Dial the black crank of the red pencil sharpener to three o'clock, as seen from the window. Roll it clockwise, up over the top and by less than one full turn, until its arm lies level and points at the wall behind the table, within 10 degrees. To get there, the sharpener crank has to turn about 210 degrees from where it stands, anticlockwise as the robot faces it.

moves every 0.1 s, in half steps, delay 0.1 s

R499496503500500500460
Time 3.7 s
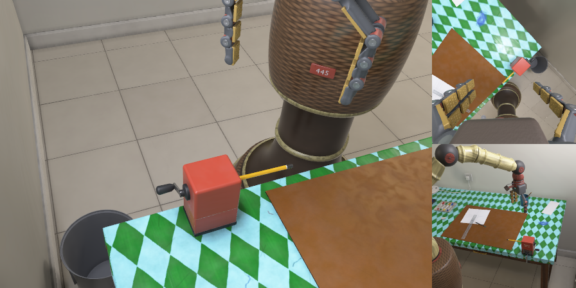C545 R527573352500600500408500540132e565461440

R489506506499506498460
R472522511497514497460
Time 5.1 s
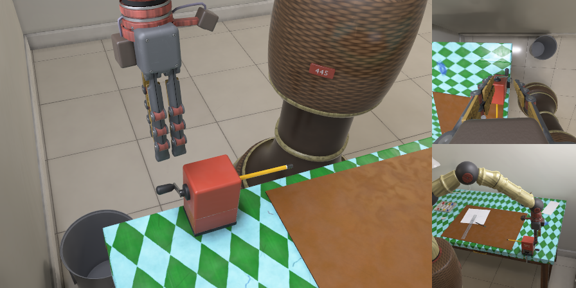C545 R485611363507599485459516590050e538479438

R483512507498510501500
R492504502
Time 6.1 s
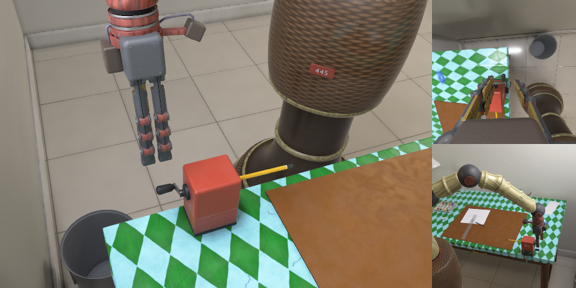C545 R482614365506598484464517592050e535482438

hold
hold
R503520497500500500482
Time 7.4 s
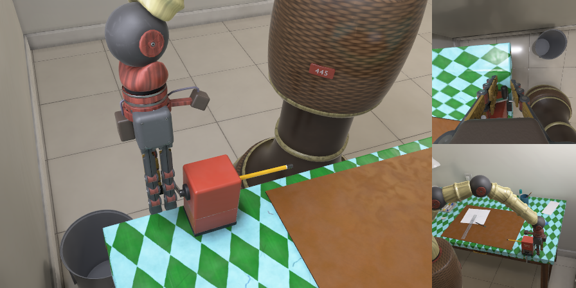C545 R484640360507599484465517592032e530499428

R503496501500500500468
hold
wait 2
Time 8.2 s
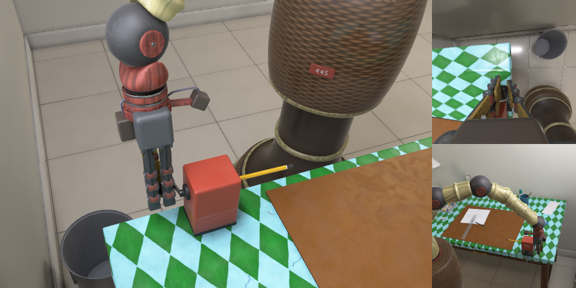C545 R484640360507598484465517592014e530499428

hold
hold
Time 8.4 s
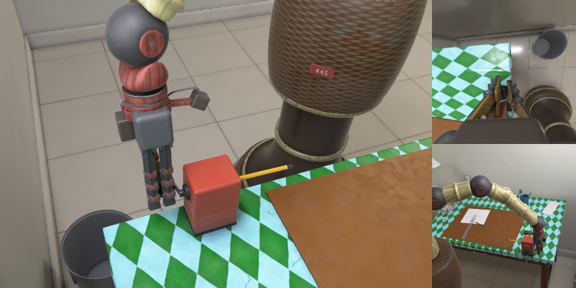C545 R484640360507598484465517592014e530499428

hold
hold
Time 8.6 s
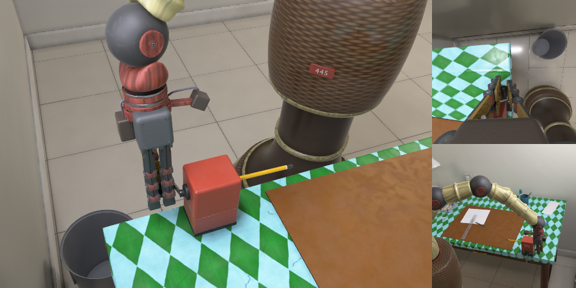C545 R484640360507598484465517592014e530499428

R501488504
R500480506
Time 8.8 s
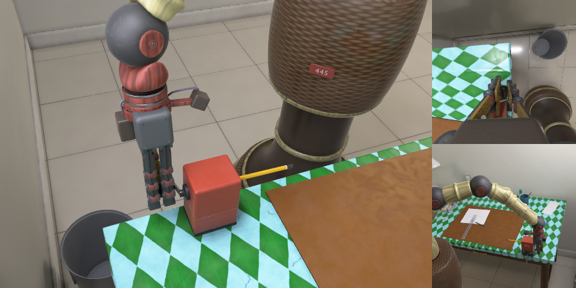C545 R484640360507598484465517592013e530499428

R501466508498500501500
R500454506
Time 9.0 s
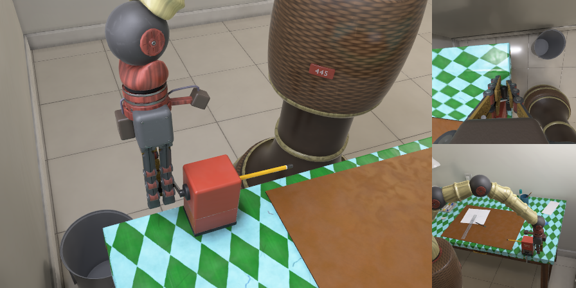C545 R484639360506599485465516592014e530498429

R502450499
R505452490
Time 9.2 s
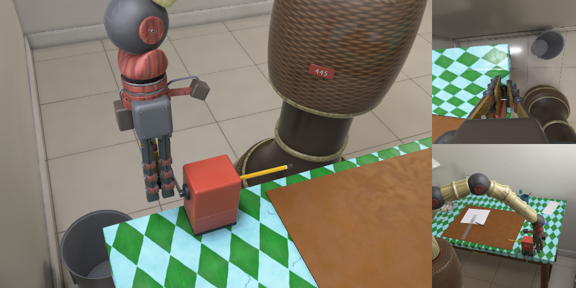C545 R483635361506599484465517592014e531495430

R510458480
R512462473
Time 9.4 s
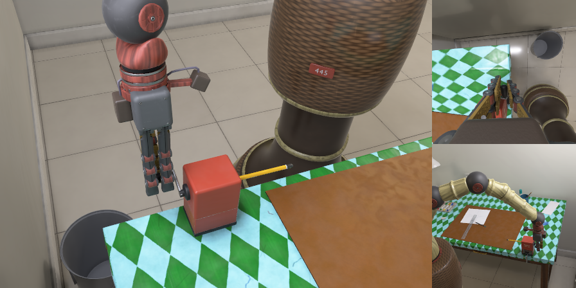C545 R484631361506599485465517592014e531493431

R515470463
R517480457
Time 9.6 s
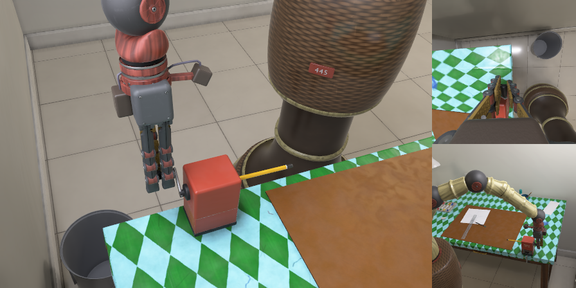C545 R484627359506599485465516592015e533492431

R519492454
R517504457
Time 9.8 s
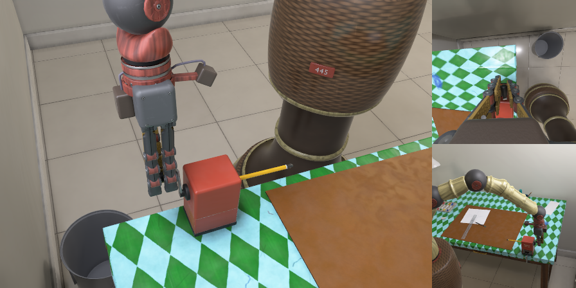C545 R486625355506599485465516592014e534491429

R518512458
R515520463
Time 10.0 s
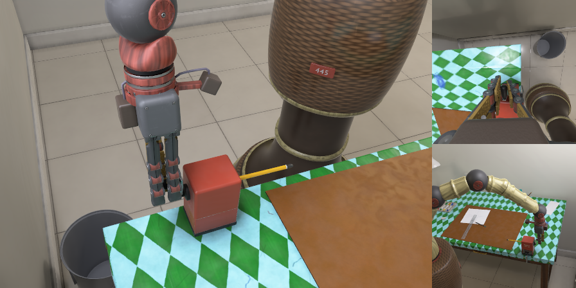C545 R488626350506599485465516592014e535493427

R515528468
R512534473
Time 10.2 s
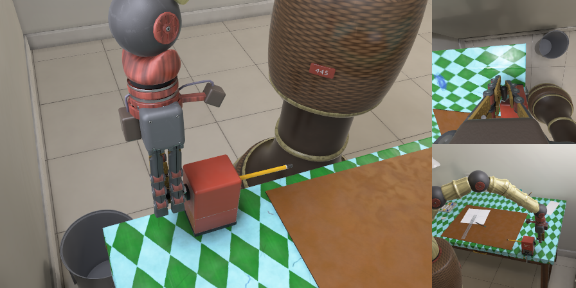C545 R489629347506599485466517592014e535495425

R509536482
R507534489
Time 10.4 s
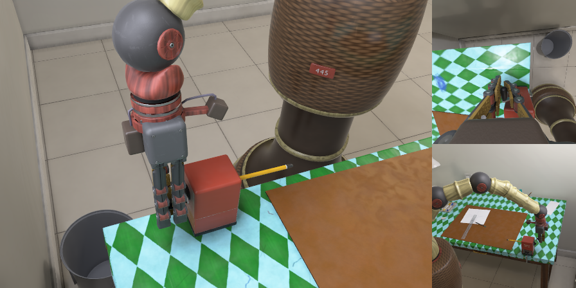C545 R490632344506599484465517592013e535498423

R504528494
R502522499
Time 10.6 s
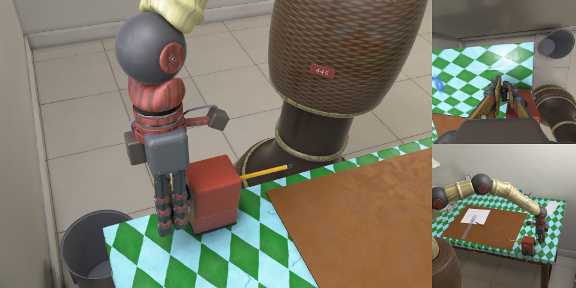C545 R490636343506599484466517592012e535501421

R501510502
R501504502
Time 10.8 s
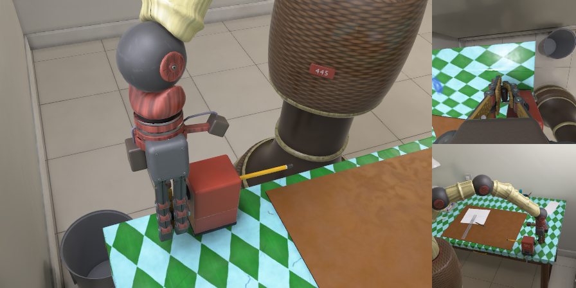C545 R490638343506598484466517592011e534503420

hold
hold
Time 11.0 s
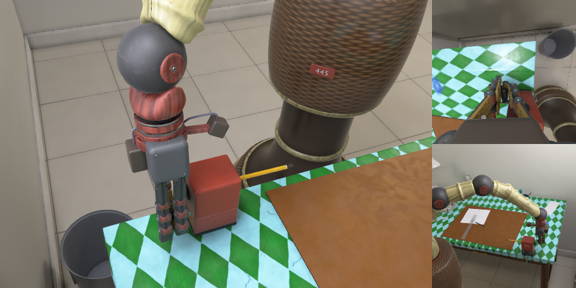C545 R490638343506598484466517592011e534503420

R501500504500500500518
hold
hold
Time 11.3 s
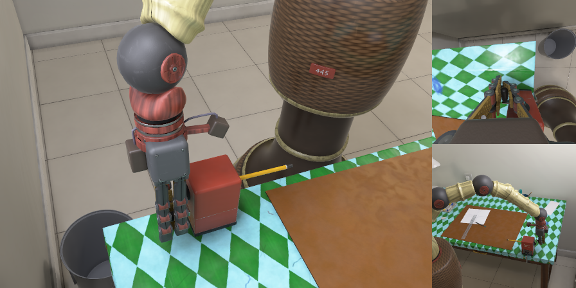C545 R490638343506599484466517592011e534503420

hold
hold
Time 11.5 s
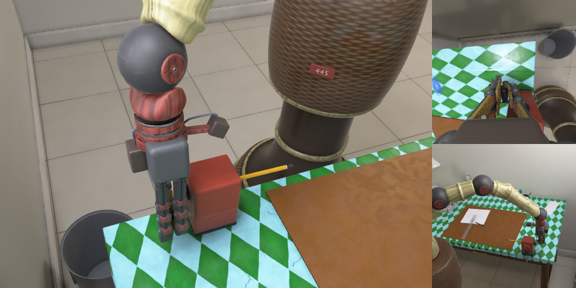C545 R490638343506599484466517592011e534503420

R501498502
hold
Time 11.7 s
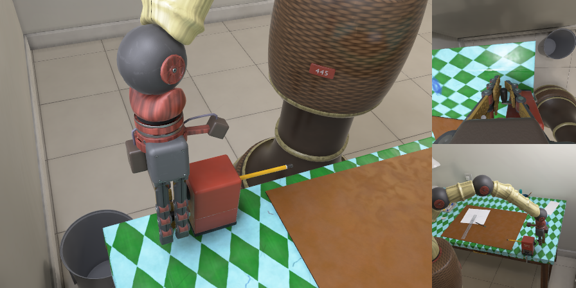C545 R490639343506599484466517592023e534503420

hold
R501482504500500500538
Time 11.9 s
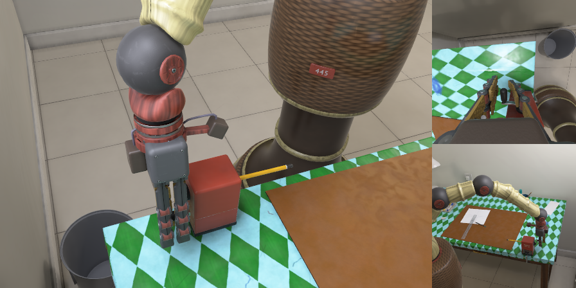C545 R490639343506598484466517592031e534503420

R499454509
R496422514
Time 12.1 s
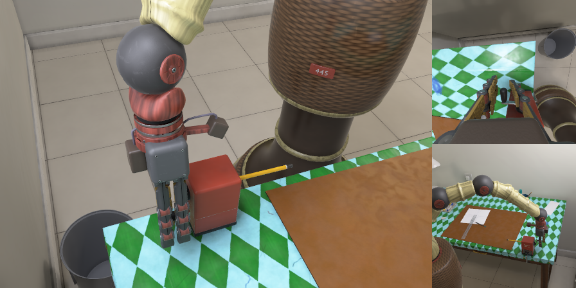C545 R490638343506599484466517592035e534502421

R495398518
R495394518
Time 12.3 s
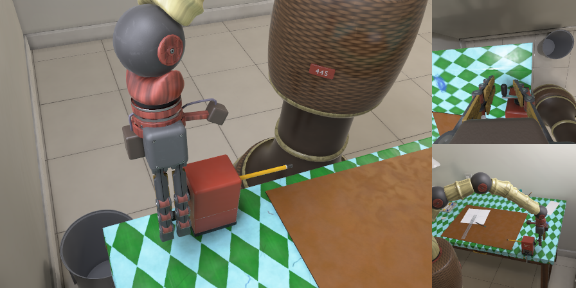C545 R490630344506598484466517592050e535497423

R497404516
R498428513
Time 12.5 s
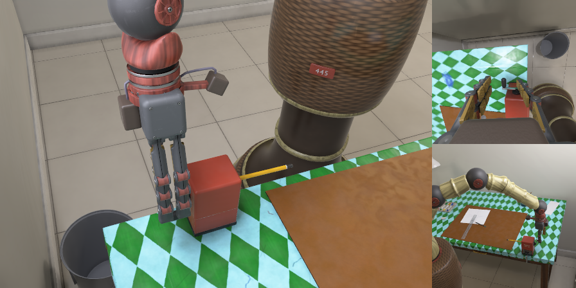C545 R489619346506598483466518592068e537490427

R499452509
R499472504
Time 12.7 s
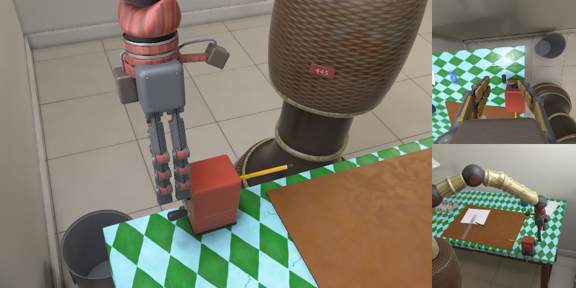C545 R489611348506598483466518592070e538485430

hold
R501494502
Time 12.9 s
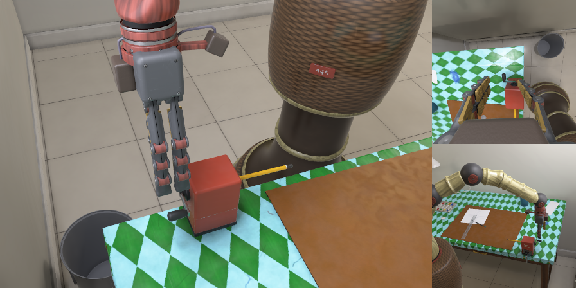C545 R489608348506598484466517592070e539484430

hold
hold
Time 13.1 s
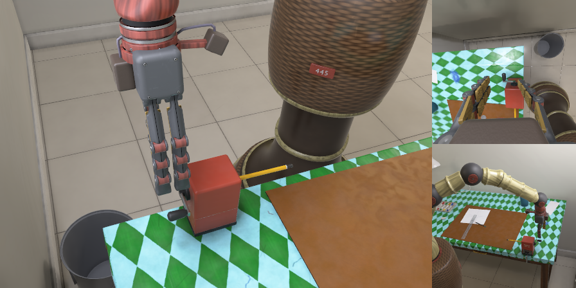C545 R489608348506599484466517592070e539484430

hold
hold
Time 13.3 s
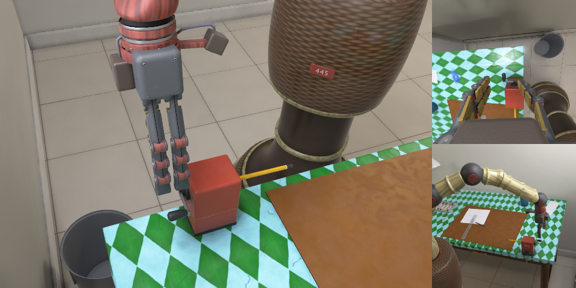C545 R488608348506599484466517592070e539484431

hold
hold
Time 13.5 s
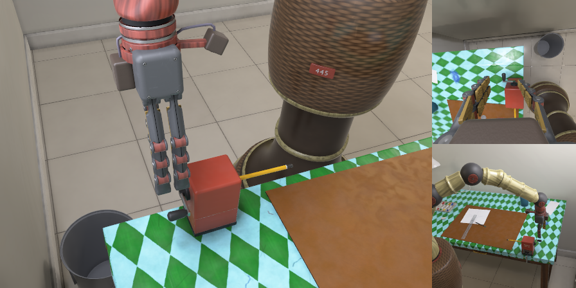C545 R488608348506599484466517592070e539484431

hold
hold
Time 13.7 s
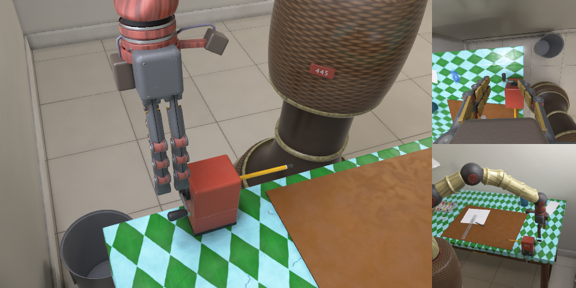C545 R488608348506599484466517592070e539484431

done
